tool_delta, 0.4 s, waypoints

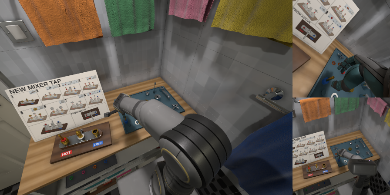R -126 516 412, -1 100 0, -22 0 98, 33, tips 12 16 105, 20 62 106, 5 62 105. Base. Camera 624, 0 69 72, 100 0 0

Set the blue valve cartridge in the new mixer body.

R496505580500499501499t500500500i500500500m500500500 B500500500
